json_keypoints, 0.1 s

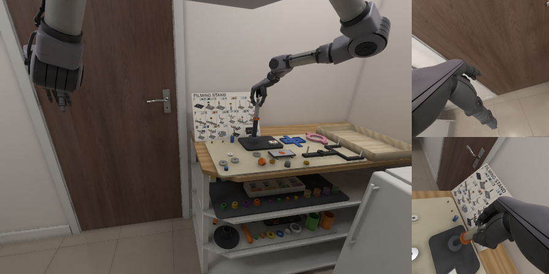R 378 -443 247, -1 0 -100, 94 34 -1, 17, tips 14 30 124, 22 61 125, 5 62 125, -12 41 57, -27 39 52. L 592 424 272, 0 0 -100, -100 0 0, 96, tips 15 12 123, 26 -105 124, 5 -106 125, -16 -106 122, -40 -102 103. Base. Camera -395 246 471, 83 -41 -38, -44 -90 1
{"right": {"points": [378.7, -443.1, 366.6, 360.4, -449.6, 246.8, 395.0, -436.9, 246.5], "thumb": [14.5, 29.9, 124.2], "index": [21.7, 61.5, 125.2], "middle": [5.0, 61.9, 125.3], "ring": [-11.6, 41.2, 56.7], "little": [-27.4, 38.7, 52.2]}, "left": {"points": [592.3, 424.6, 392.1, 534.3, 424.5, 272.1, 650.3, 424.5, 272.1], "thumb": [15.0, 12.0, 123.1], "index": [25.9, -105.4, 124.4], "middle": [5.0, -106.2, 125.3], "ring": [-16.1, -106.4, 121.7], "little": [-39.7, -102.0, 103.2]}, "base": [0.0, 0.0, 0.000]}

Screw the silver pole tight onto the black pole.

{"right": {"points": [379.3, -443.3, 366.6, 368.4, -442.4, 246.6, 390.4, -443.9, 246.6], "thumb": [17.1, 48.0, 118.4], "index": [20.7, 50.7, 121.5], "middle": [5.0, 53.5, 122.0], "ring": [-11.6, 42.0, 55.7], "little": [-27.3, 39.2, 51.4]}, "left": {"points": [592.3, 424.6, 392.1, 534.4, 424.5, 272.1, 650.4, 424.5, 272.2]}, "base": [0.0, -0.1, 0.000]}
